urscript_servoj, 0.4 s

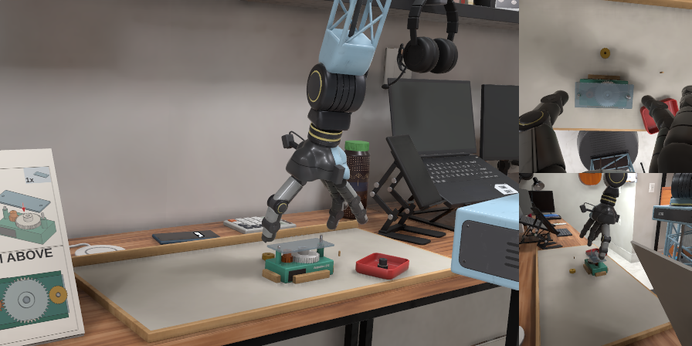R joints -18 28 -19 131 29 7 73, 612 -16 115, 28 -9 -96, -18 -98 4, 131, tips 0 -78 176, 30 124 157, 0 76 178, -30 124 157. Torso joints 477. Base. Camera -203 962 422, 68 -71 -16, -72 -70 5
servoj([-0.3079, 0.4935, -0.3317, 2.2905, 0.5090, 0.1169, 1.2816])
rq_move(36)
set_thumb([0.000, -0.078, 0.176])
set_index([0.030, 0.124, 0.157])
set_middle([0.000, 0.076, 0.178])
set_ring([-0.030, 0.124, 0.157])
set_torso([0.477])
set_base([0.000, 0.000, 0.0000])

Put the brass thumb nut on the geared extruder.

servoj([-0.1822, 0.4732, -0.2254, 2.2569, 0.3867, 0.1614, 1.0787])
rq_move(82)
set_thumb([0.000, -0.066, 0.176])
set_middle([0.000, 0.060, 0.178])
